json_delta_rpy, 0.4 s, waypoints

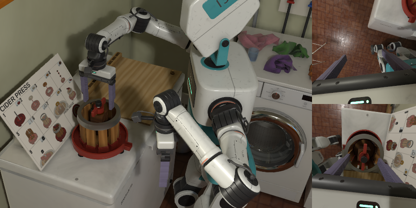R 491 -28 229, 0 0 -100, 90 -43 0, 100. L 270 340 259, 0 0 -100, 0 -100 0, 128. Base. Camera 377 1271 1243, -6 -78 -62, -100 5 5

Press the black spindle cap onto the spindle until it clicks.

{"right": {"position": {"x": -5.9, "y": -3.1, "z": 47.2}}}
